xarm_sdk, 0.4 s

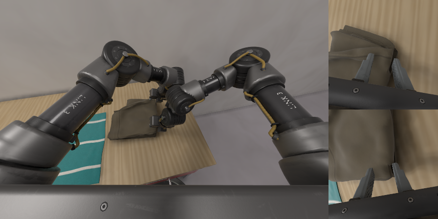R 425 51 889, 29 41 -87, 15 -91 -38, 37. L 628 68 889, 42 41 -81, 18 -91 -37, 38. Base. Head 0 52. Camera 125 1 1417, 62 0 -79, 0 -100 0
right.set_servo_cartesian([425.1, 50.6, 889.3, -156.5, -19.3, 1.4])
right.set_gripper_position(287)
left.set_servo_cartesian([627.6, 67.9, 888.7, -155.7, -26.9, -0.6])
left.set_gripper_position(291)
base.move(0.0, 0.0, 0.0)
head.move(0.1, 52.0)

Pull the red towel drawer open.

right.set_servo_cartesian([425.6, 47.5, 927.6, -165.2, -19.4, 2.5])
right.set_gripper_position(333)
left.set_servo_cartesian([627.6, 65.8, 927.5, -164.6, -27.0, 1.3])
left.set_gripper_position(337)
